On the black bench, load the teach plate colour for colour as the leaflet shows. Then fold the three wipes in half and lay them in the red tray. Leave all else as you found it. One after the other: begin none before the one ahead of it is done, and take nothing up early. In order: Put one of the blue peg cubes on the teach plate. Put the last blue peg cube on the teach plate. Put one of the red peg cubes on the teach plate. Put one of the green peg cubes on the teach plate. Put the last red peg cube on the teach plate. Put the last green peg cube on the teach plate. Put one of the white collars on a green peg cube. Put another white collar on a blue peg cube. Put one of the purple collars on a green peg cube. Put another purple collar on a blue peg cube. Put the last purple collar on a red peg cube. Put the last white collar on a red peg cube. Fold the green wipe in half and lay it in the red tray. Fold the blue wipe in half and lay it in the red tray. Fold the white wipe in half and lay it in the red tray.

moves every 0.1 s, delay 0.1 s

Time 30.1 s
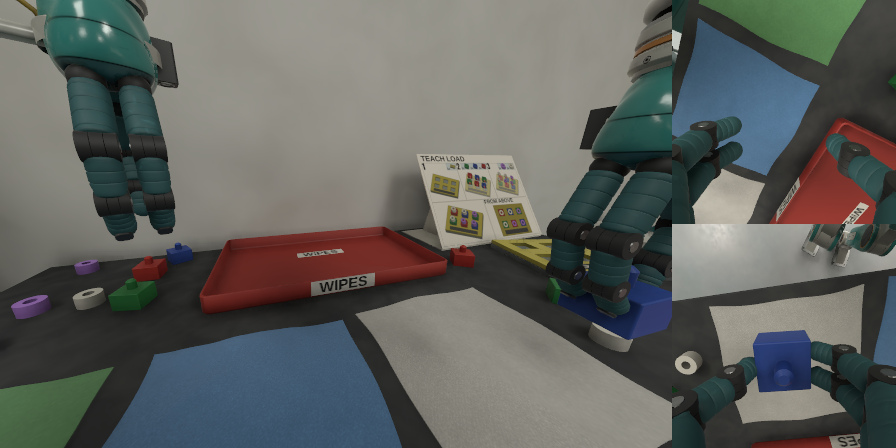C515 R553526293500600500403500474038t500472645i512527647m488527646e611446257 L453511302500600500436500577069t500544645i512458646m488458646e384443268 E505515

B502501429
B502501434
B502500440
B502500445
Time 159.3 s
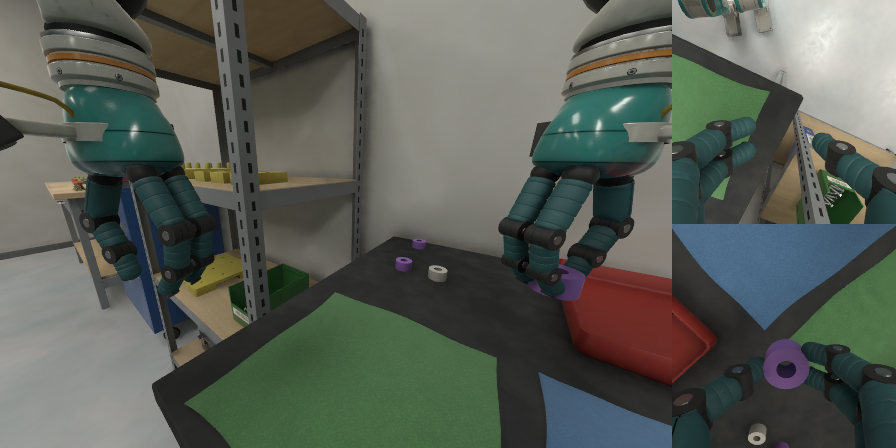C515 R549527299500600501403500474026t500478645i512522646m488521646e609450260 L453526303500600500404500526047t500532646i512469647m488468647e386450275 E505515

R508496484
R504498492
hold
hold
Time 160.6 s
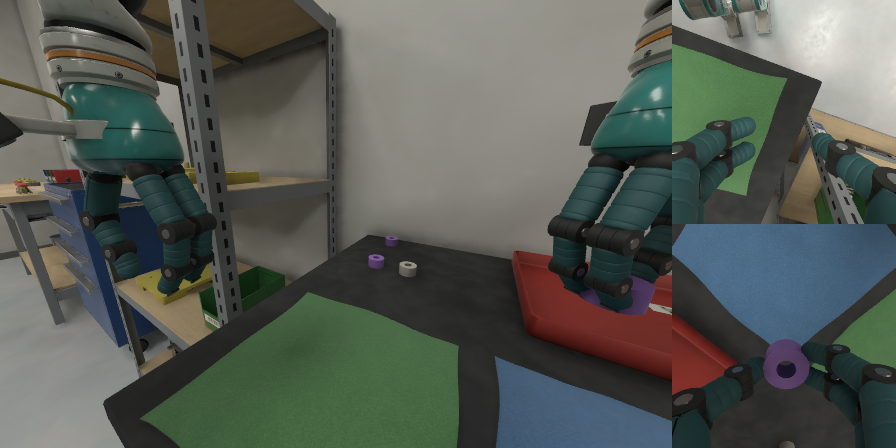C515 R552525293500600501403500474026t500478645i512522646m488521646e614447254 L453525303500600500404500526047t500532646i512469647m488468647e386449275 E505515

B500502446
B500503440
B500503436
B500503431
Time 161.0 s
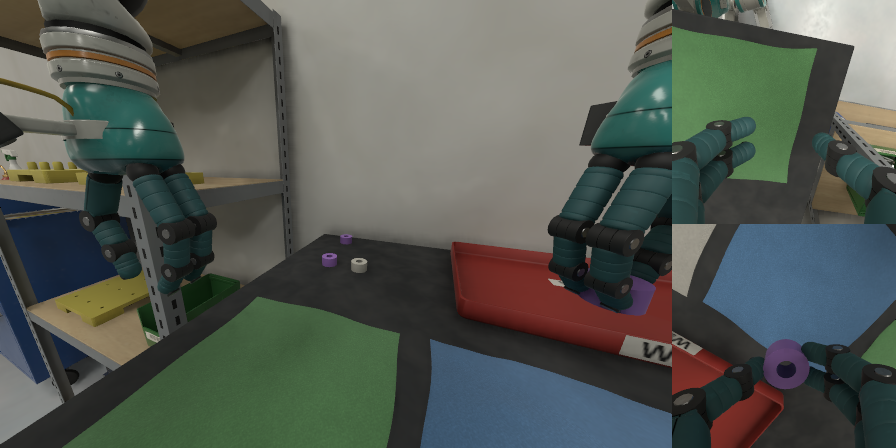C515 R552525293500600501403500474026t500478645i512522646m488521646e612447257 L453525303500600500404500526047t500532646i512469647m488468647e384449272 E505515

B500503428
B500503425
B500504421
B500504419
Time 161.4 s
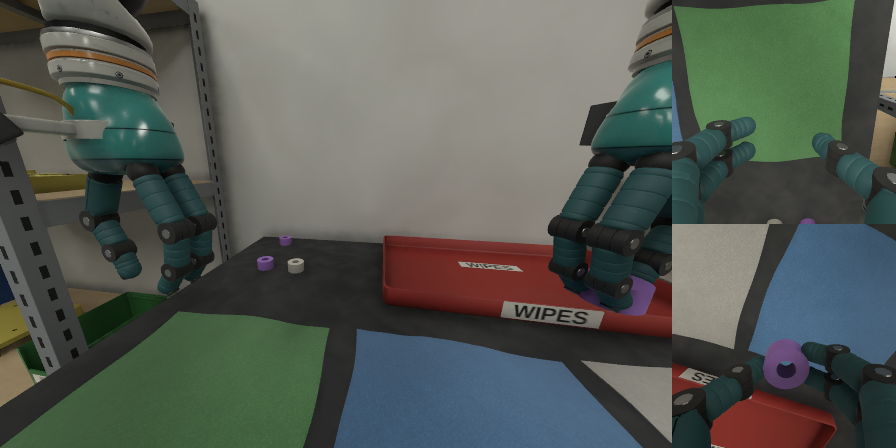C515 R552525293500600501403500474026t500478645i512522646m488521646e612447257 L453525303500600500404500526047t500532646i512469647m488468647e384449272 E505515

B501504418
B501504418
B500504418
B500503418
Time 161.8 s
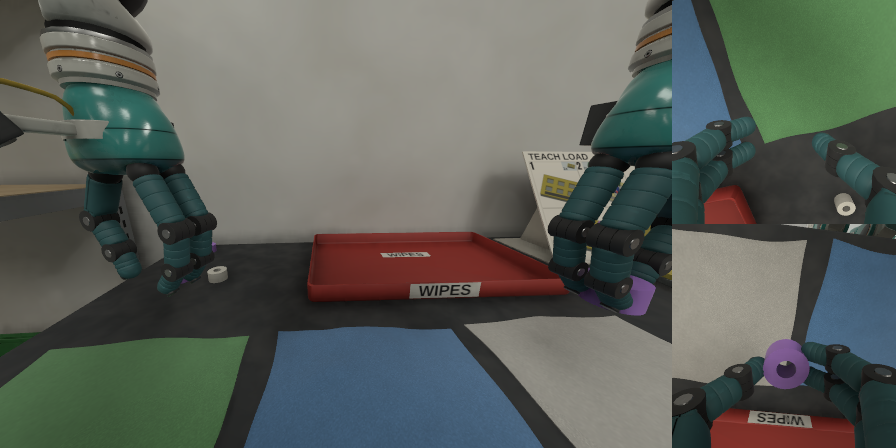C515 R552525293500600501403500474026t500478645i512522646m488521646e612447257 L453525303500600500404500526047t500532646i512469647m488468647e384449271 E505515

B500503419
B500503422
B500504425
B500504428
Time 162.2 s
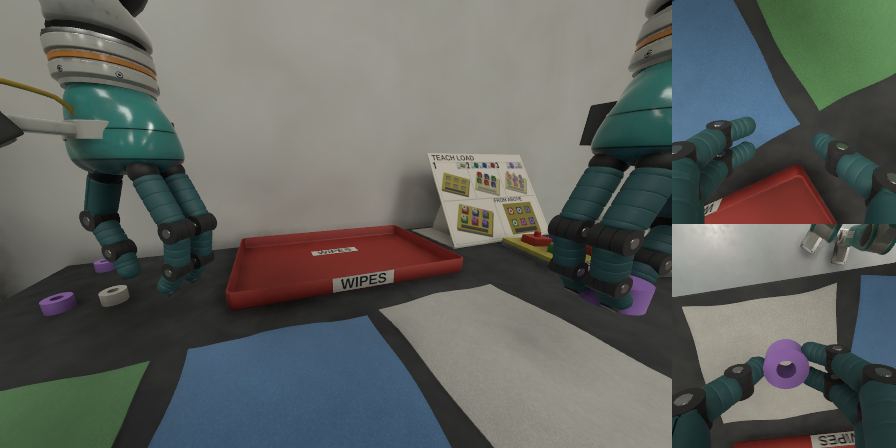C515 R552525293500600501403500474026t500478645i512522646m488521646e612447257 L453525303500600500404500526047t500532646i512469647m488468647e384449272 E505515

B500503431
B501502436
B501502441
B500503447
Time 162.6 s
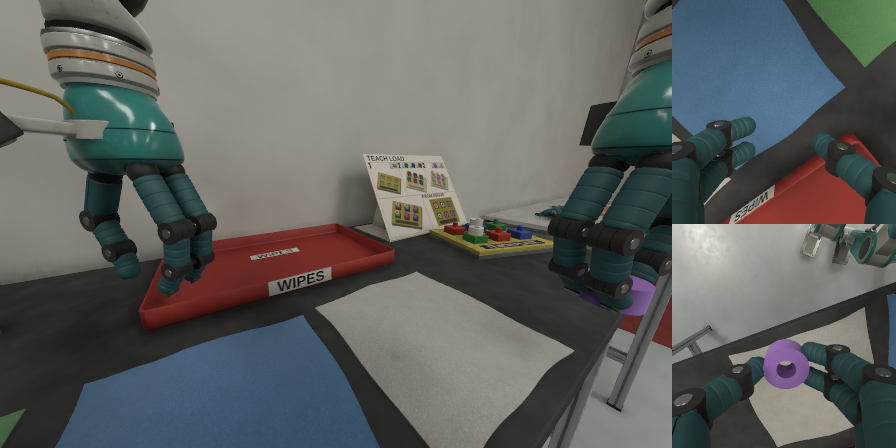C515 R552525293500600501403500474026t500478645i512522646m488521646e613447256 L453525303500600500404500526047t500532646i512469647m488468647e384449272 E505515

B500503453
B500502458
B500501465
B500501472
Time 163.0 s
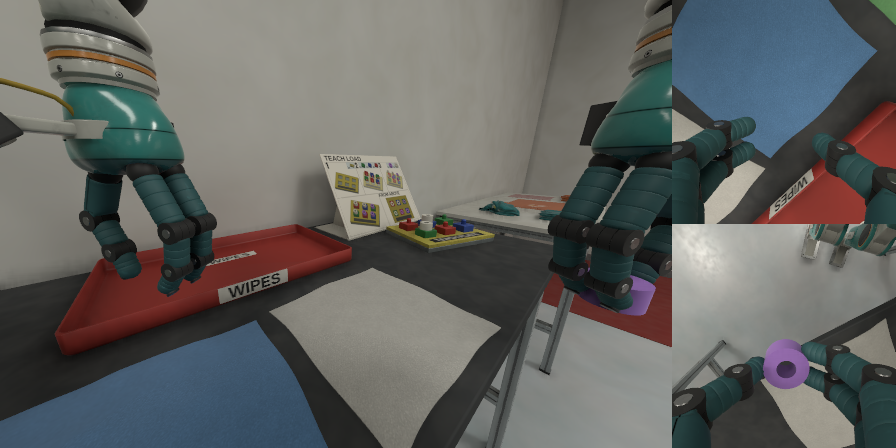C515 R552525293500600501403500474026t500478645i512522646m488521646e613447255 L453525303500600500404500526047t500532646i512469647m488468647e385449274 E505515

B500501480
B500501487
B500500494
hold
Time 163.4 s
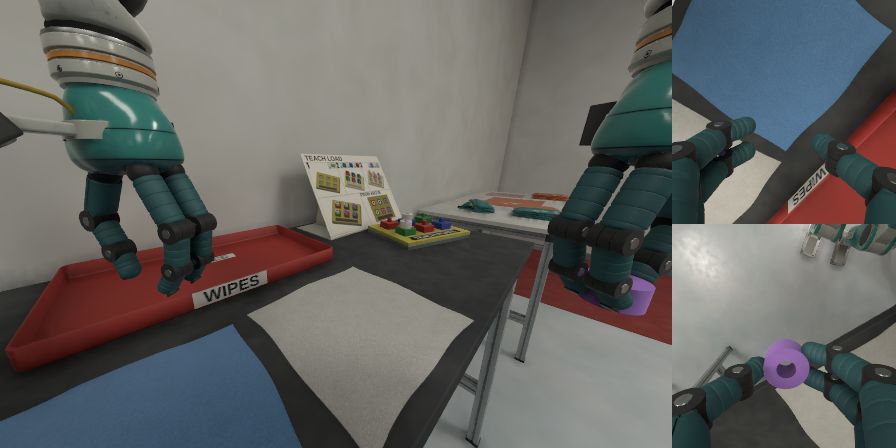C515 R552525293500600501403500474026t500478645i512522646m488521646e614447254 L453525303500600500404500526047t500532646i512469647m488468647e386449275 E505515

hold
hold
hold
L490501500500498500500
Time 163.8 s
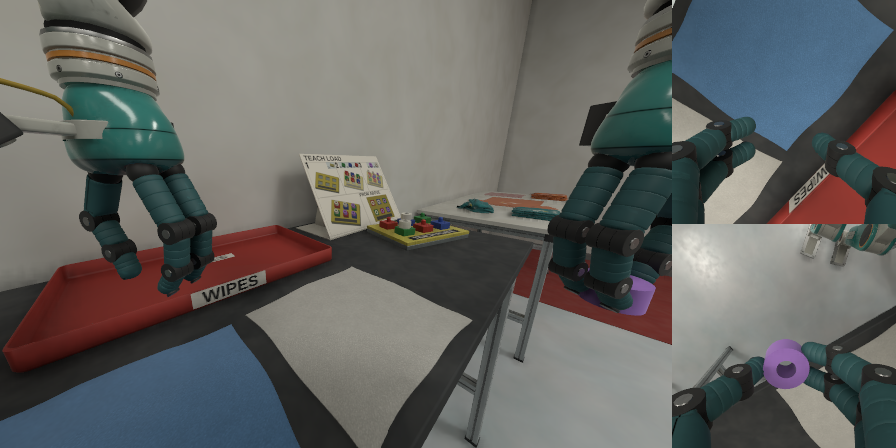C515 R552525293500600501403500474026t500478645i512522646m488521646e614447254 L453525303500600500404500526047t500532646i512469647m488468647e386449275 E505515

L480502500501495500500
L468503499501491500500
L460504499501489501500
L456504499502488501500
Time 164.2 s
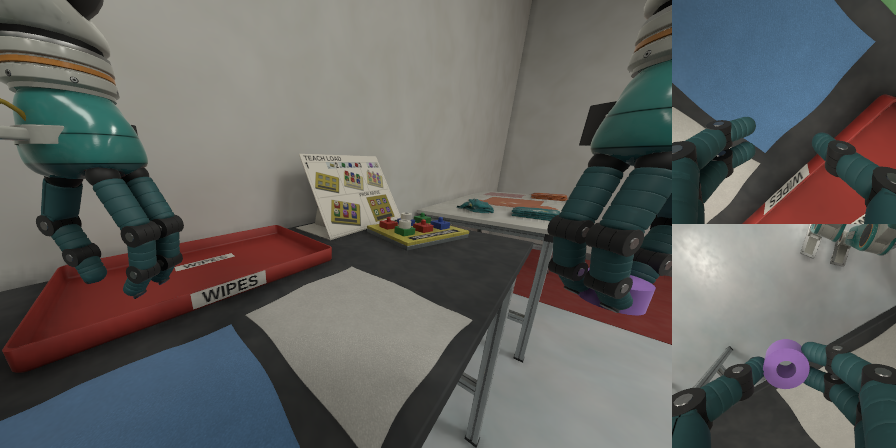C515 R552525293500600501403500474026t500478645i512522646m488521646e614447254 L442526303500600501401500517047t500532646i512469647m488468647e380450269 E505515

L456504499502488501500
L455504500502489501500
L456504500501489501500
L456504500501488501500
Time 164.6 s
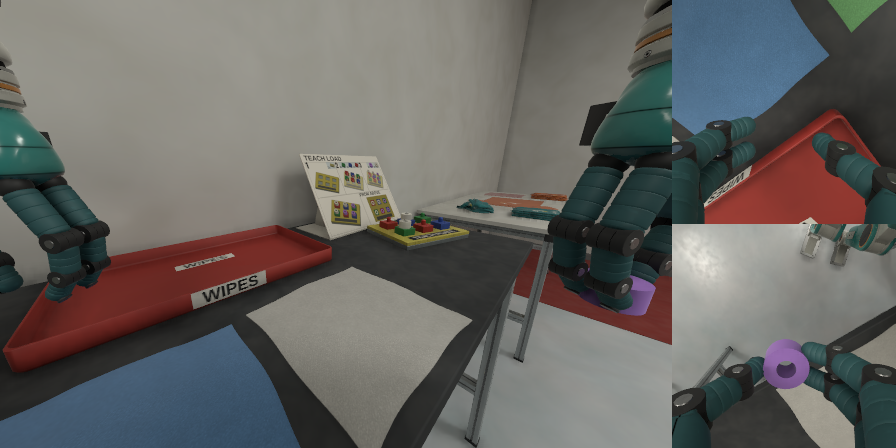C515 R552525293500600501403500474026t500478645i512522646m488521646e614447254 L422528302498600504400498499047t500532646i512469647m488468647e369452255 E505515

L455505500502488501500
L456505499502488501500
L456504499502488501500
L456504500502489501500
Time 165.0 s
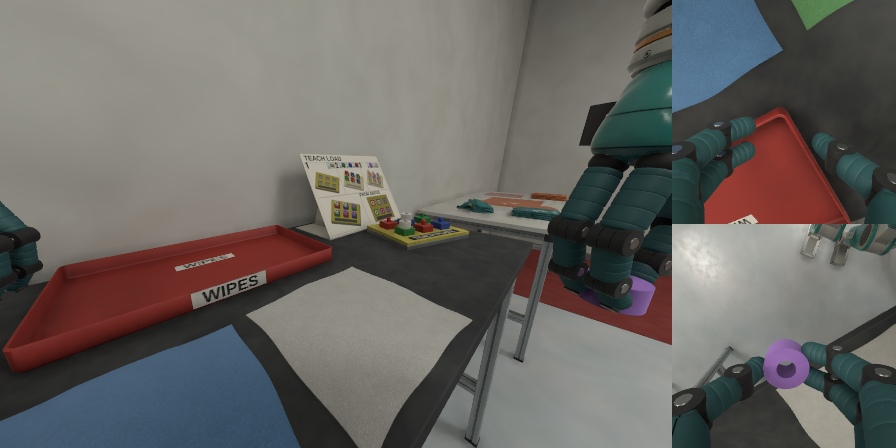C515 R552525293500600501403500474026t500478645i512522646m488521646e614447254 L403530302496600506402498481047t500532646i512469647m488468647e363453242 E505515

L455504500502489501500
L456504500502488501500
L456504500502488501500
L456504499501488501500
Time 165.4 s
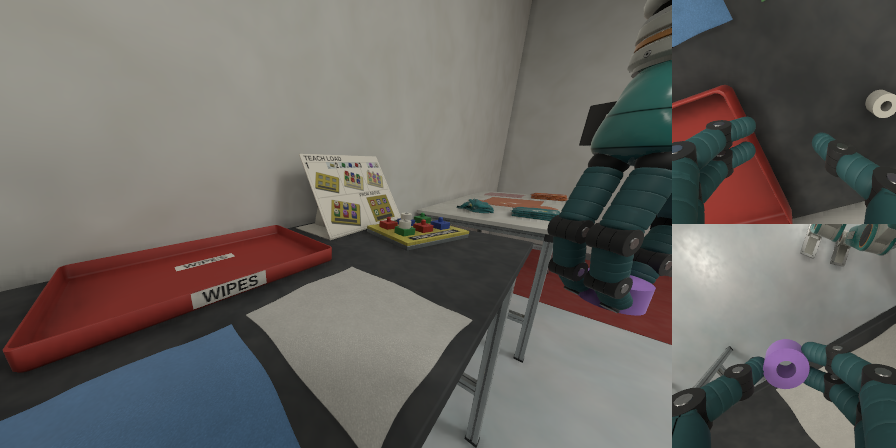C515 R552525293500600501403500474026t500478645i512522646m488521646e614447254 L383532301494600508407497464047t500532646i512469647m488468647e360453232 E505515

L456504500502488501500
L455504500502488501500
L455504500502489501500
L456504500502488501500
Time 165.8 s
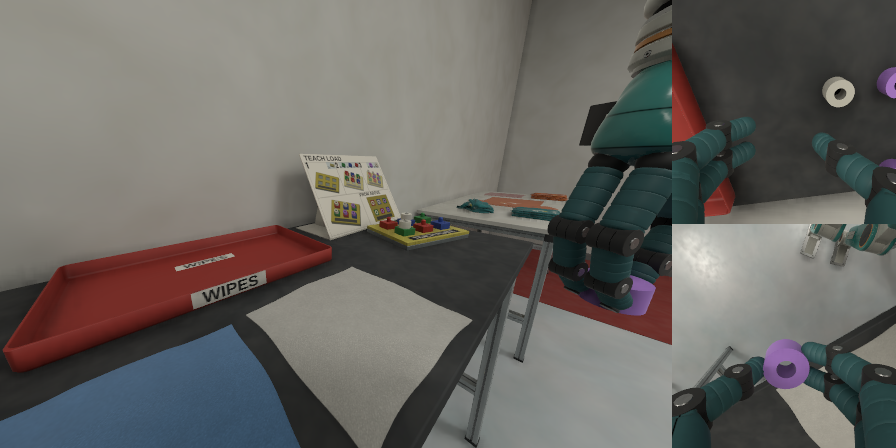C515 R552525293500600501403500474026t500478645i512522646m488521646e614447254 L363534301492599509415498447047t500532646i512469647m488468647e359453226 E505515

L455505499502488501500
L456505499502489501500
L455504500502488501500
L456504500501488501500
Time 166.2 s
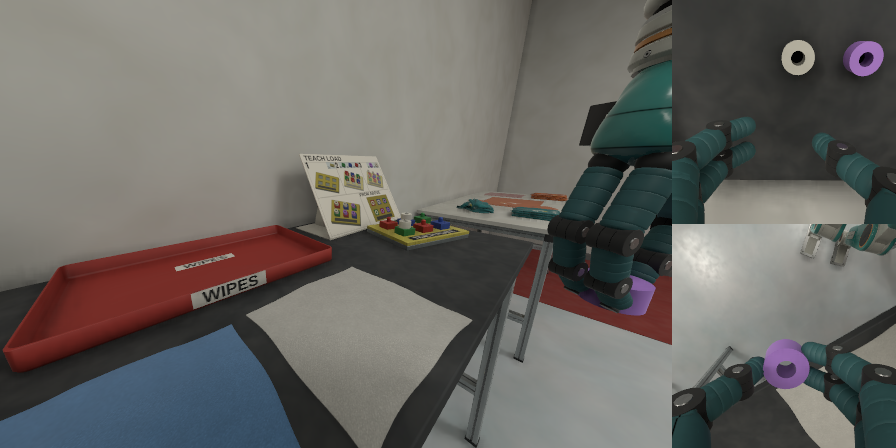C515 R552525293500600501403500474026t500478645i512522646m488521646e614447254 L343536301490599510426499433047t500532646i512469647m488468647e359453225 E505515

L457504500502488501500
L459504500502488501500
L462505500502489502500
L465510502501493502500
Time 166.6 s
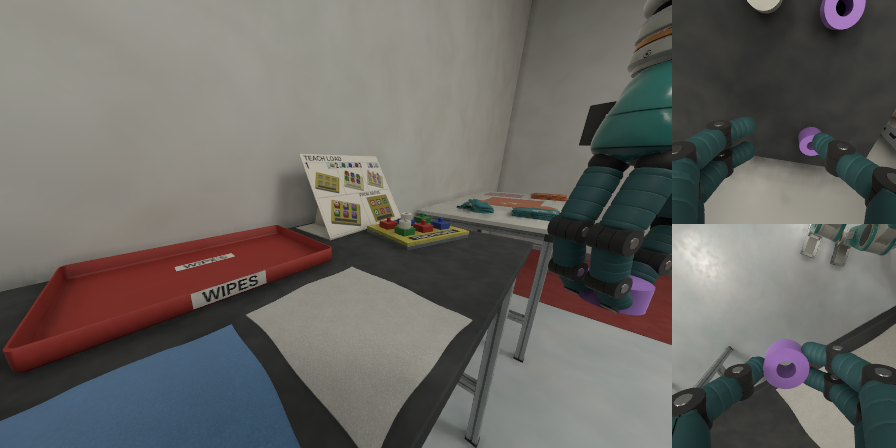C515 R552525293500600501403500474026t500478645i512522646m488521646e614447254 L327537300488599510438500422047t500532646i512469647m488468647e359455229 E505515

L469514504e504508523
L477514505e503508523
L485510505e503506516
L492507501
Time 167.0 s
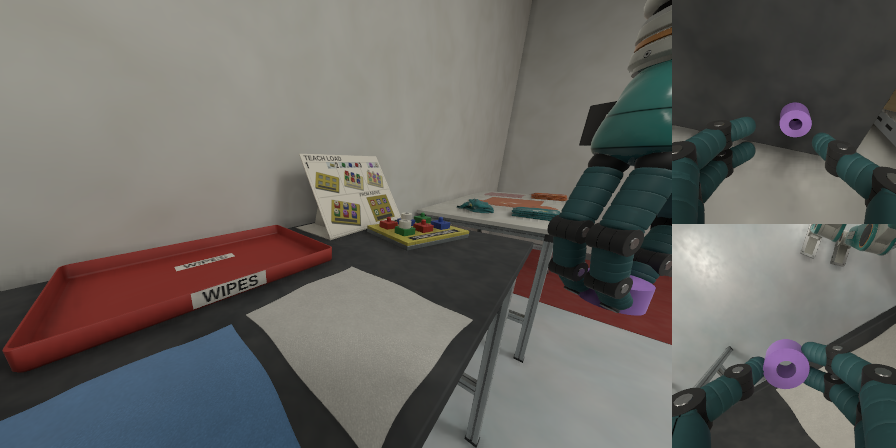C515 R552525293500600501403500474026t500478645i512522646m488521646e614447254 L313543302486599510443500418047t500532646i512469647m488468647e360458238 E505515

hold
L499501499
hold
hold
L499503499499499499500
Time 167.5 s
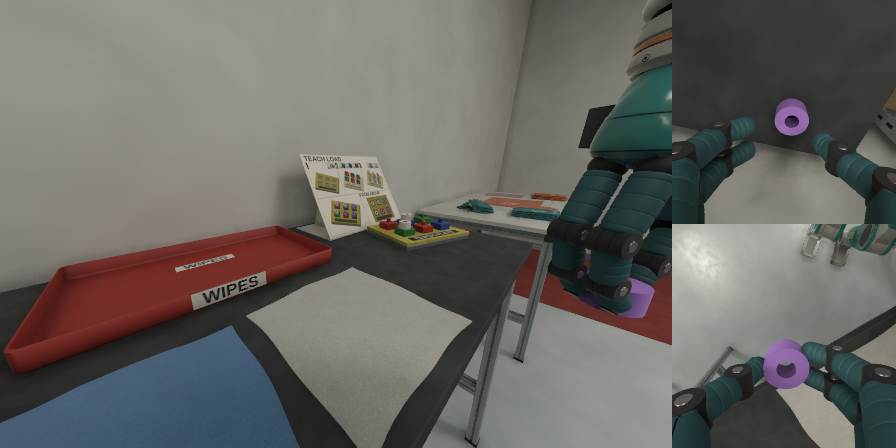C515 R552526293500600500403500474026t500478645i512522646m488521646e613448254 L311545302486598510443500418047t500532646i512469647m488468647e360460240 E505515

L497507497498499497500
L495513496498500496500
L494516496498500497500
L496516497498500498500
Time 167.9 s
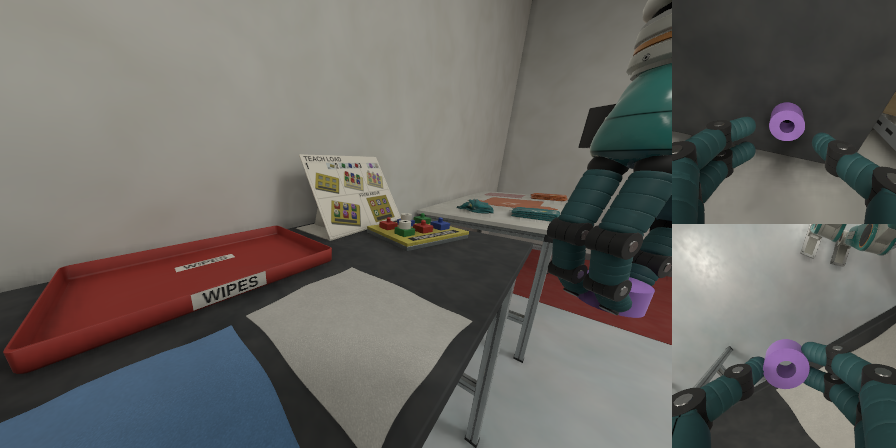C515 R552526293500600501403500474026t500478645i512522646m488521646e613447254 L310548301489599508443500418047t500532646i512469647m488468647e361462243 E505515

L498515498
L499512499
L500509500
hold
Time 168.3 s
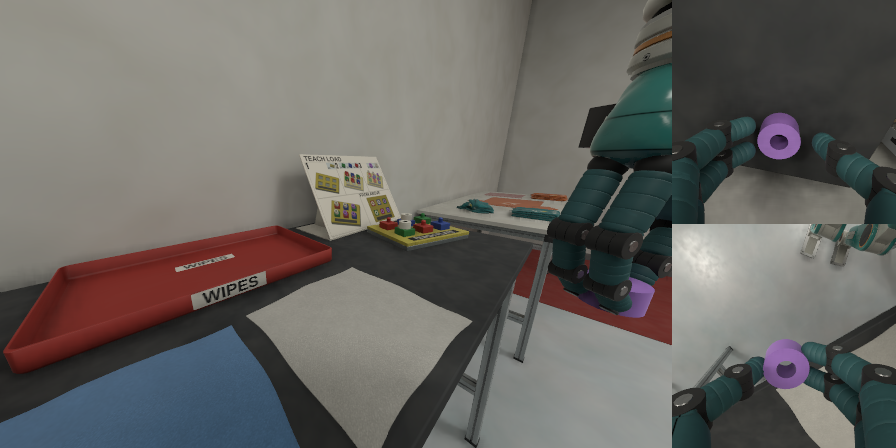C515 R552526293500600501403500474026t500478645i512522646m488521646e613447254 L309554300492599506443500418047t500532646i512469647m488468647e361467247 E505515

hold
L500500500
hold
Lt500496500i500505500m500505500
Lt500495500i500506500m500506500
Lt500495500i500506500
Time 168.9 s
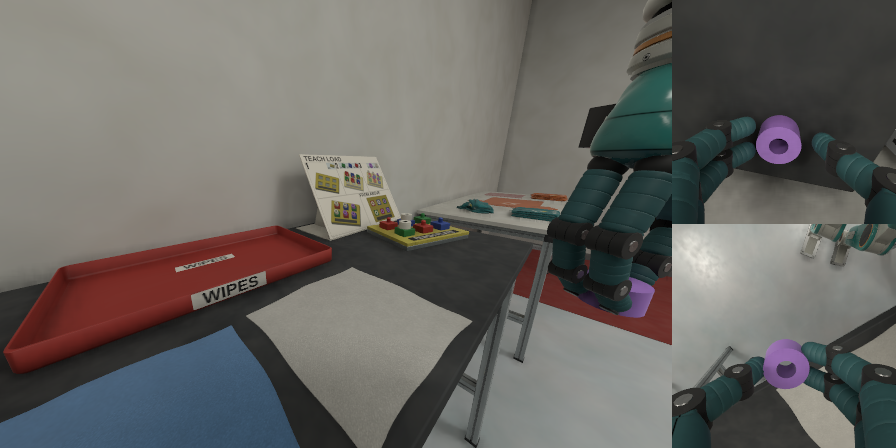C515 R552526293500600501403500474026t500478645i512522646m488521646e613447254 L309555300491599506443500418047t500532646i512469647m488468647e361467247 E505515

Lt500495500i500506500m500506500
Lt500495500i500506500m500506500
Lt500495500i500506500m500506500
Lt500499500i500503500m500501500
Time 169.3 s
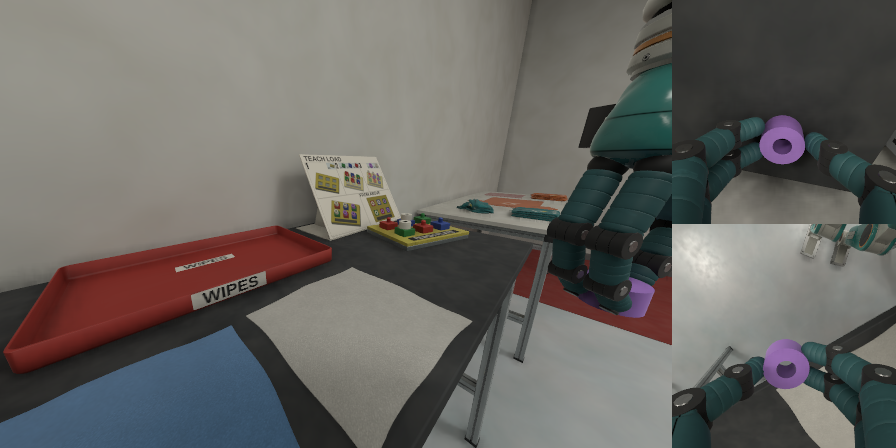C515 R552526293500600501403500474026t500478645i512522646m488521646e613447254 L309555300491599506443500418033t500526646i512476647m488475647e361467247 E505515

Lt500493498i500506498m500505498
Rm500487495 Lt500486495i500510496m500510496
Lt500481493i500514495m500514495
hold
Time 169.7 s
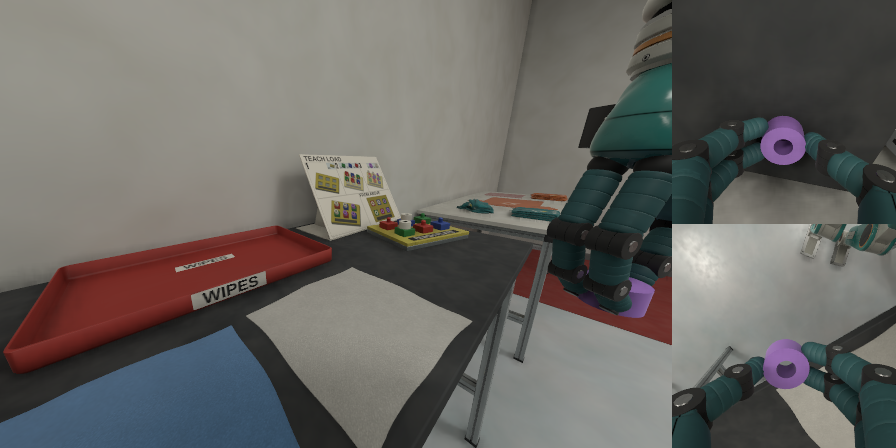C515 R552526293500600501403500474026t500478645i512522646m488521646e613447254 L309555300491599506443500418028t500524646i512479647m488478647e361467247 E505515

Lm500514496
hold
hold
L502491499
L504480497
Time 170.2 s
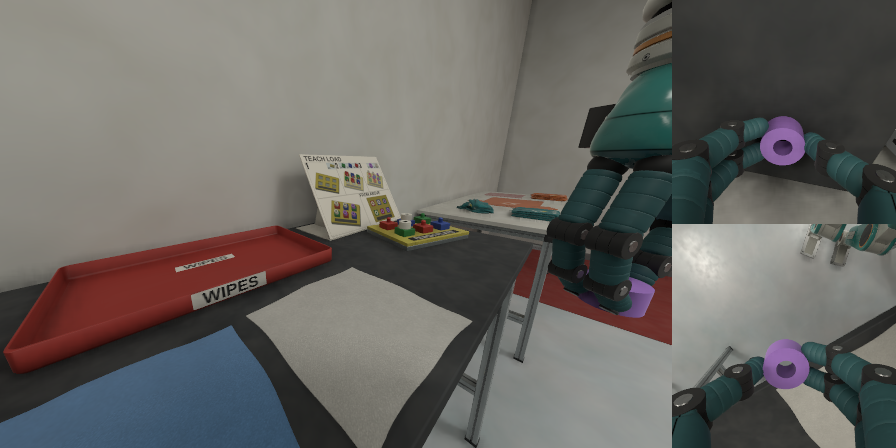C515 R552526293500600501403500474026t500478645i512522646m488521646e613447254 L309555300491599506443500418027t500523645i512480647m488478646e361467247 E505515

L506469494
L510463493
L517465494500501499500
L525472496500503499500
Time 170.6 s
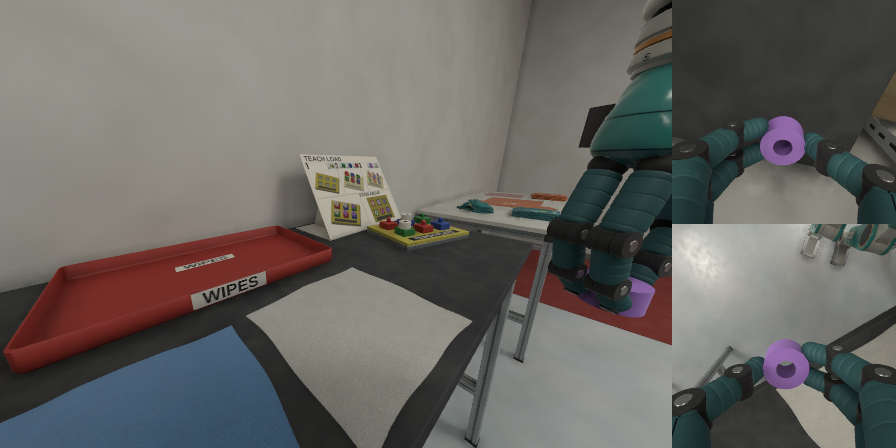C515 R552526293500600501403500474026t500478645i512522646m488521646e613447254 L312543298491599506443500418027t500523645i512480647m488478646e360459239 E505515

L531483499500508500500
L535491501500512500500
L539496502500513499500
L543497501499513499500
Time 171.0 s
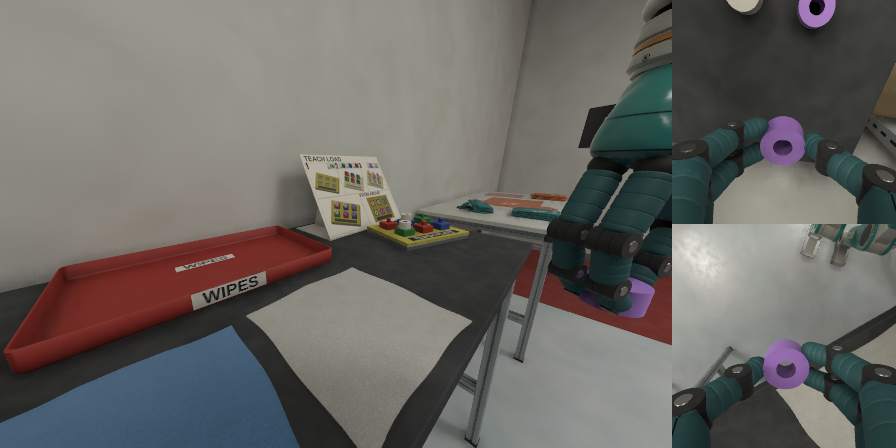C515 R552526293500600500403500474026t500478645i512522646m488521646e613447254 L323535297491599507436500423027t500523645i512480647m488478646e359454228 E505515

L544497501499513499500
L544497502500513499500
L544497502500513499500
L543497501500512499500
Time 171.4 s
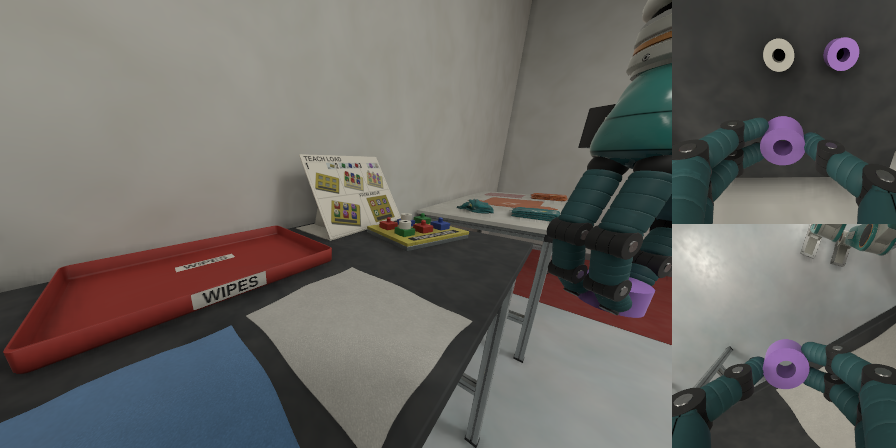C515 R552526293500600500403500474026t500478645i512522646m488521646e613447254 L344533298493599508421500439027t500523645i512480647m488478646e359453223 E505515

L543497502500512499500
L544497502500513500500
L544497502500513500500
L544496502500512499500
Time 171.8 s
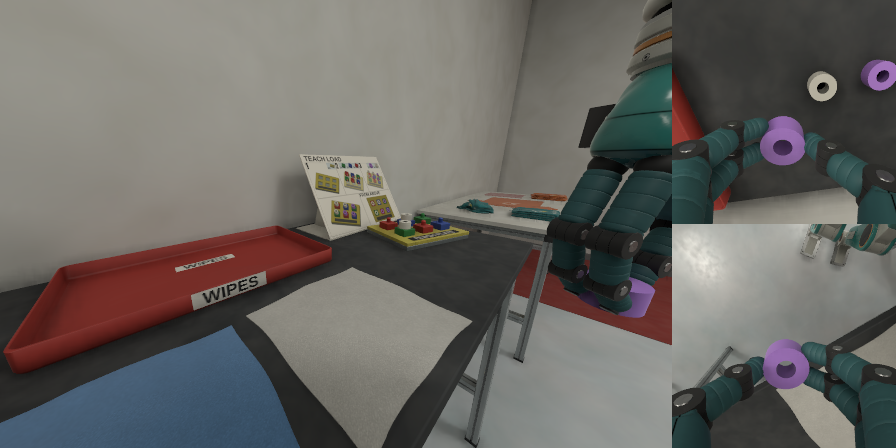C515 R552526293500600501403500474026t500478645i512522646m488521646e613447254 L360532299495599510412500453027t500523645i512480647m488478647e359452222 E505515

L544496502499512499500
L543497501499513500500
L543497501500513500500
L543497501500512499500
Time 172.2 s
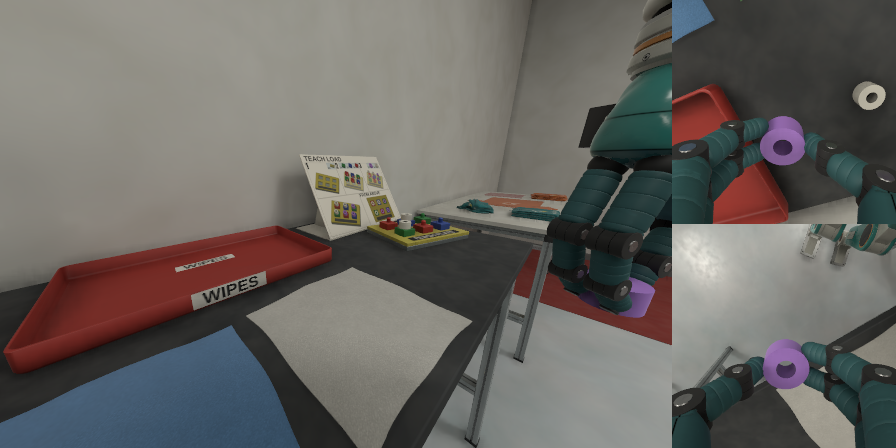C515 R552526293500600501403500474026t500478645i512522646m488521646e613447254 L382530300497599510404499473027t500523645i512480647m488478647e359452227 E505515

L544497502500512499500
L544497502500513499500
Re500499500 L543497502500513500500e508497525
L543497502500513500500
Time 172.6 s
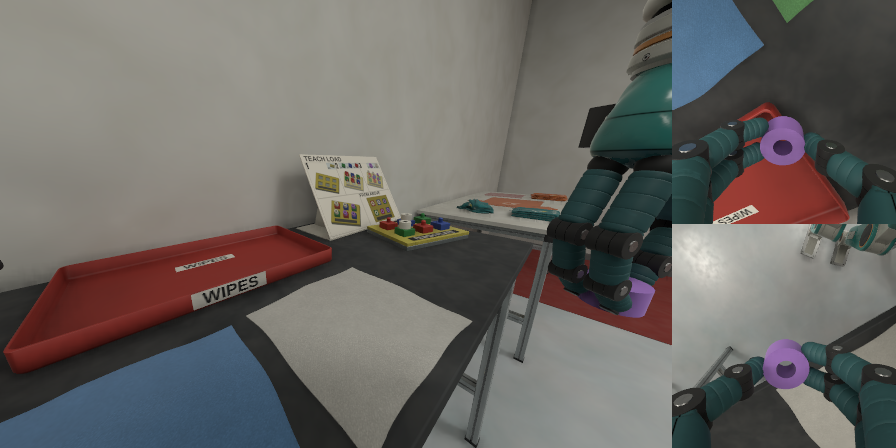C515 R552526293500600501403500474026t500478645i512522646m488521646e613447254 L399529301499599511401500490027t500523645i512480647m488478647e361453235 E505515

L543496502500512500500
L543497501499512499500
L543497501500513499500
L543497501500513500500
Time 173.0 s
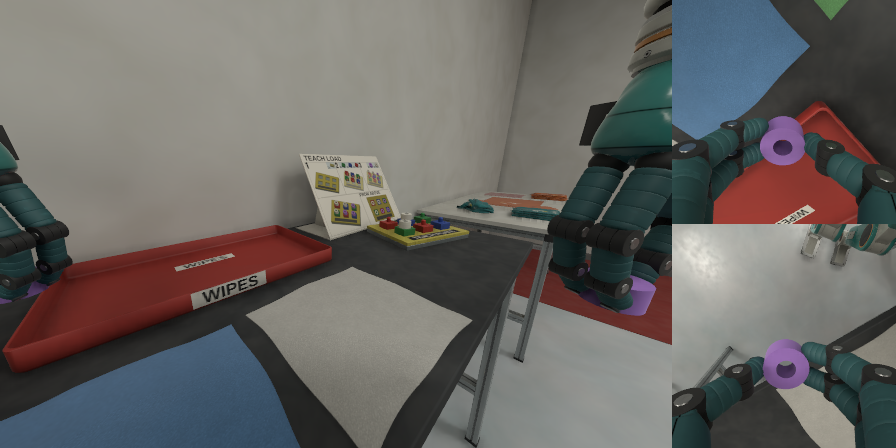C515 R552525293500600501403500474026t500478645i512522646m488521646e613447254 L421527302501599510401500511027t500523645i512480647m488478647e366451248 E505515

L543497502500512500500e522494533
L542497502500512499500e523495531
L539497502500512499500
L534497501500510500500
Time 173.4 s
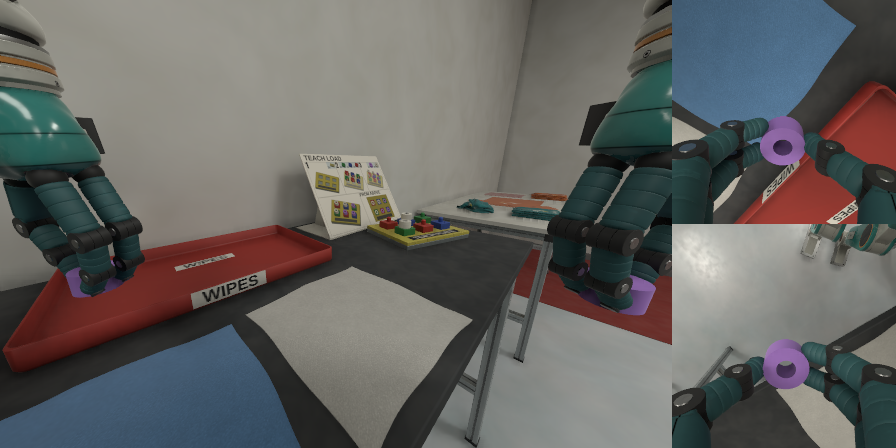C515 R552525293500600500403500474026t500478645i512522646m488521646e613447254 L438526303503599510404500528027t500523645i512480647m488478647e375449263 E505515

L527497501500508500500
L519499501500506500500
L510499501
hold
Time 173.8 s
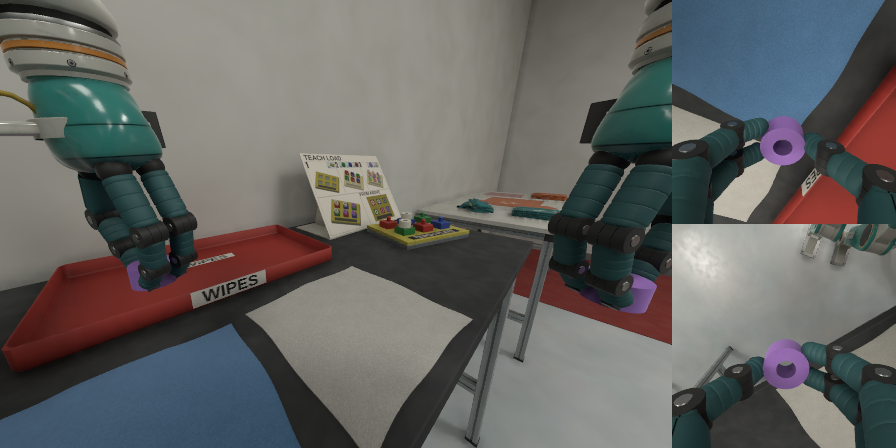C515 R552525293500600501403500474026t500478645i512522646m488521646e613447254 L452525303504599509409500542027t500523645i512480647m488478647e382449272 E505515

L500500500500500499500
hold
hold
B501499501
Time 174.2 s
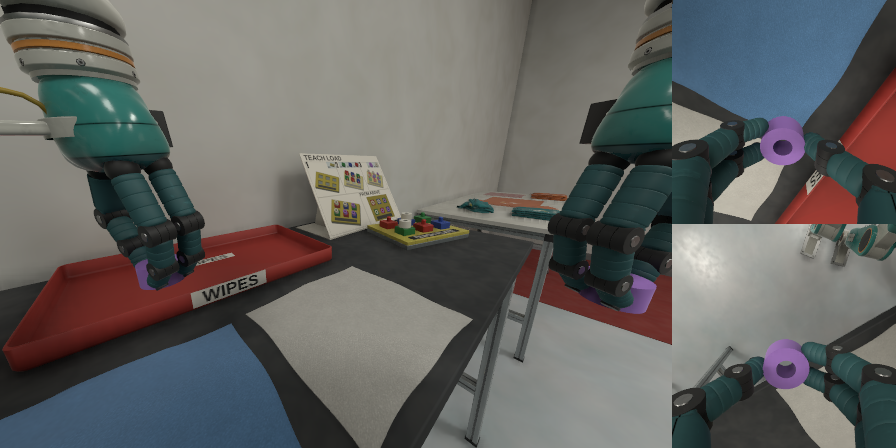C515 R552525293500600501403500474026t500478645i512522646m488521646e614447254 L453525304505599509410500543027t500523645i512480647m488478647e383449272 E505515

B502497502
B503494503
B505492504
B507490505
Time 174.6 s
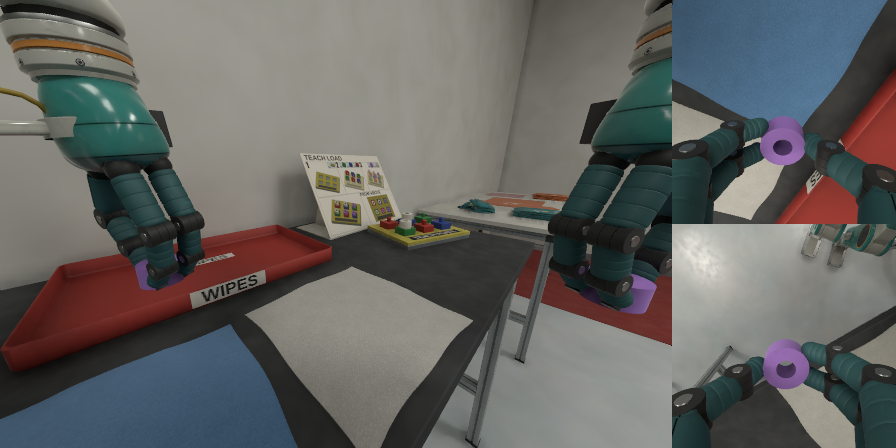C515 R552525293500600501403500474026t500478645i512522646m488521646e614447254 L453525304505599509410501543027t500523645i512480647m488478647e383449272 E505515

B508488506
B509485508
B510483509
B512481510
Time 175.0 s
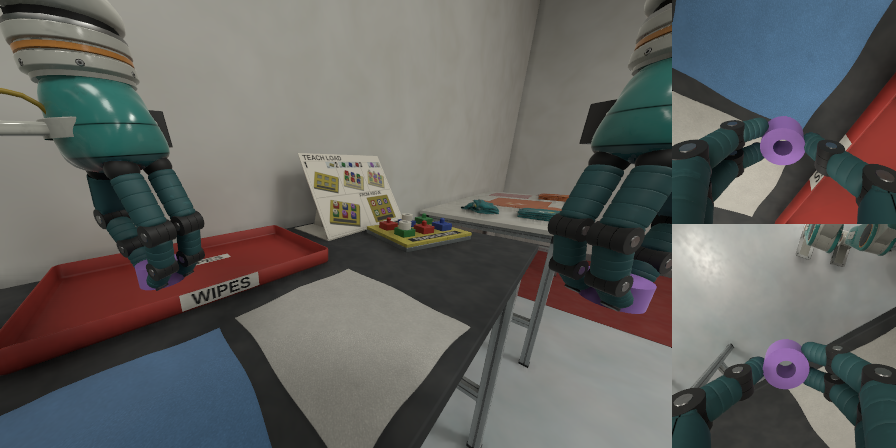C515 R552525293500600501403500474026t500478645i512522646m488521646e614447254 L453525304505599509410501543027t500523645i512480647m488478647e383449272 E505515

L501500500 B513480511
B514478512
B515476513
B517473514
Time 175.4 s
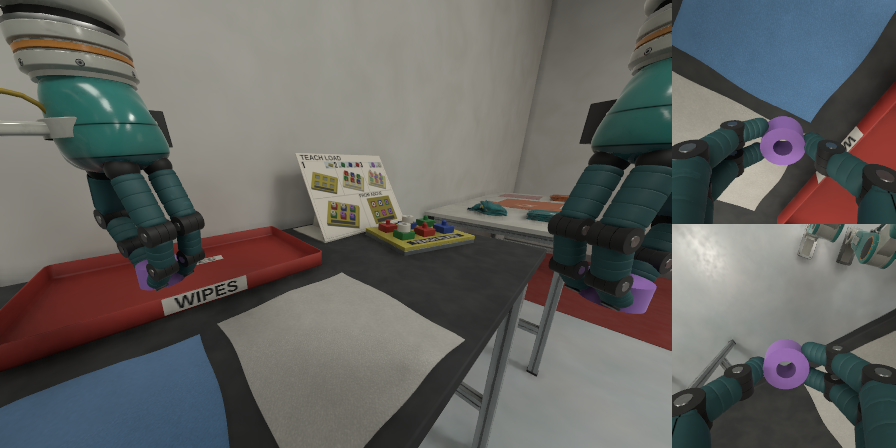C515 R552525293500600500403500474026t500478645i512522646m488521646e614447254 L453525303505599509410501543027t500523645i512480647m488478647e383449272 E505515

B518472515
B519471516
B520469516
B520468517
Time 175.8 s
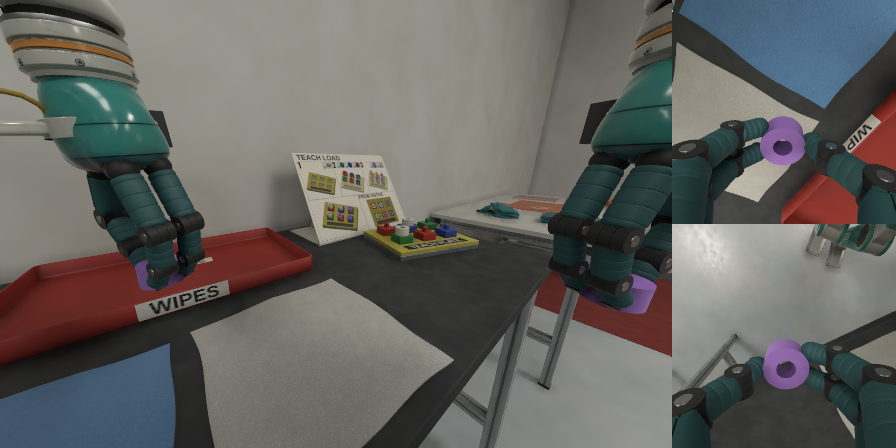C515 R552525293500600501403500474026t500478645i512522646m488521646e613447254 L453525303505599509410500543027t500523645i512480647m488478647e383449272 E505515

B521467518
B522466518
B523464519
B524463520
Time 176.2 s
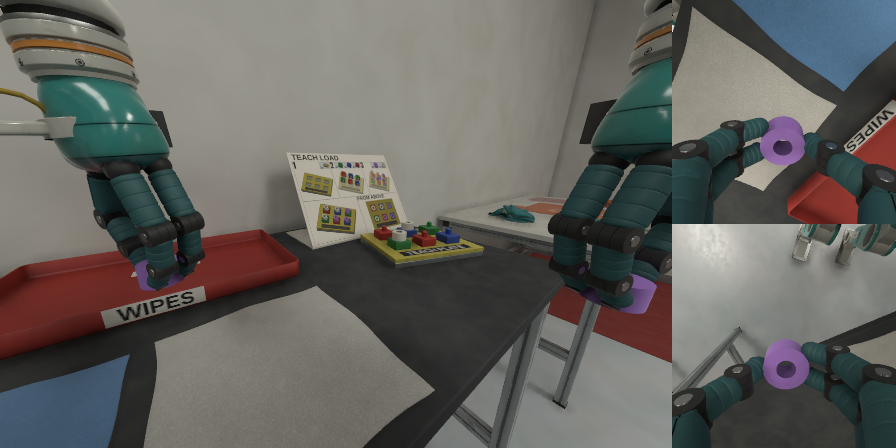C515 R552525293500600501403500474026t500478645i512522646m488521646e615447256 L453525303505599510410500543027t500523645i512480647m488478647e384449272 E505515

B524463520
B524463520
B525462520
B525461521
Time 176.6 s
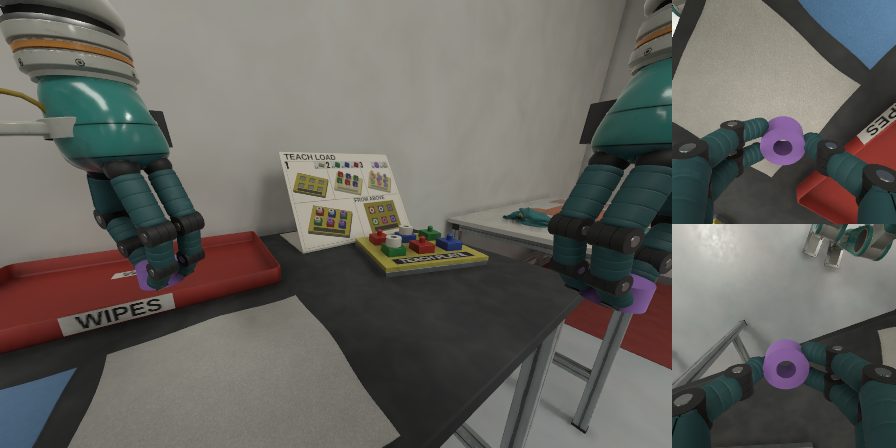C515 R552525293500600500403500474026t500478645i512522646m488521646e615447256 L453525303505599509410500543027t500523645i512480647m488478647e384449272 E505515

B525460521
B525461521
B526461521
B526461521
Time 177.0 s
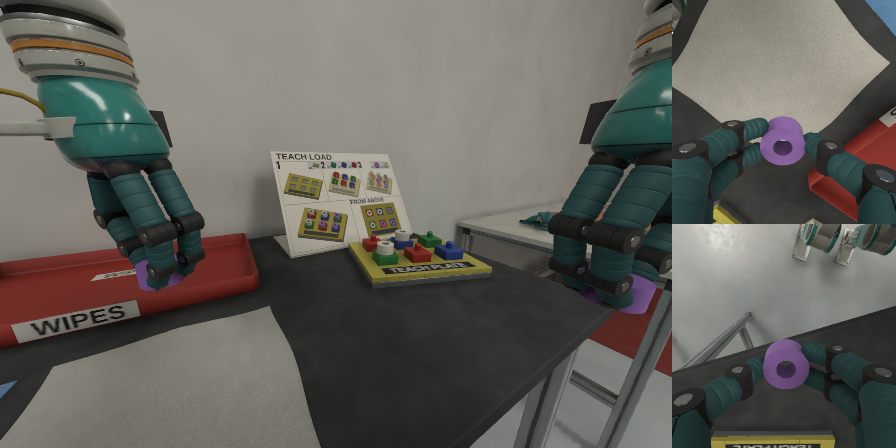C515 R552525293500600501403500474026t500478645i512522646m488521646e613447254 L453525303505599510410500543027t500523645i512480647m488478647e382449272 E505515

B525461521
B525461521
B524462521
B524463520
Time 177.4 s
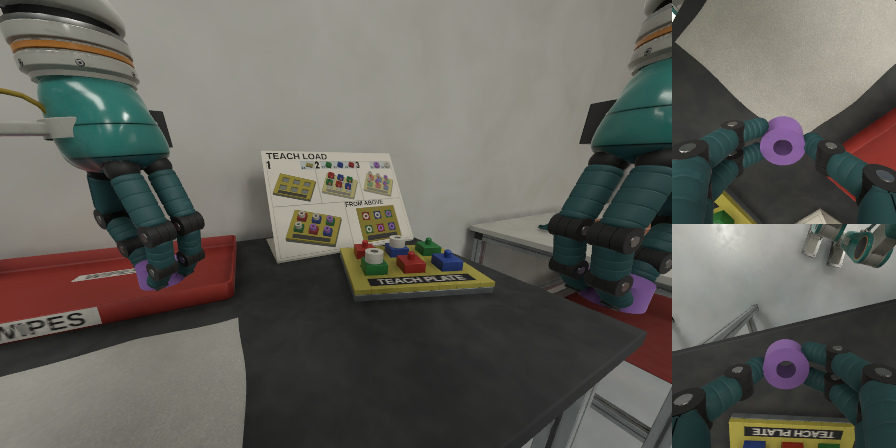C515 R552525293500600500403500474026t500478645i512522646m488521646e613447254 L453525303505599509410500543027t500523645i512480647m488478647e383449272 E505515

B524463520
B523464519
B522465519
B522466518
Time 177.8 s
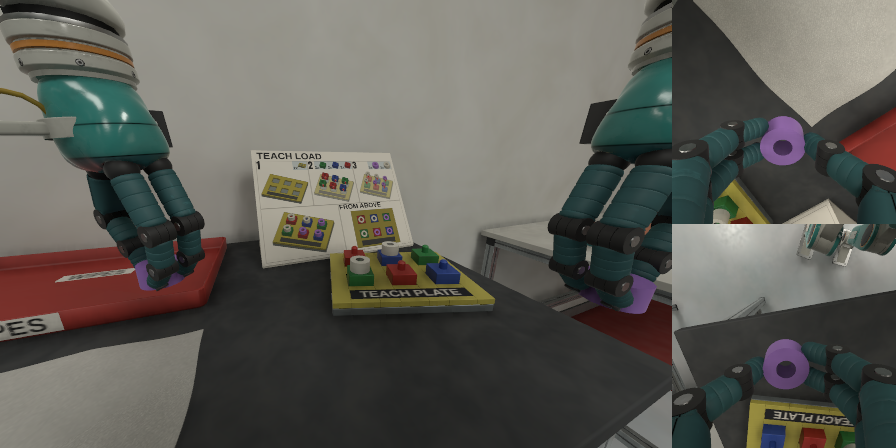C515 R552525293500600500403500474026t500478645i512522646m488521646e613447254 L453525303505599509410500543027t500523645i512480647m488478647e383449272 E505515

B521467517
B520469516
B519471516
B518472515
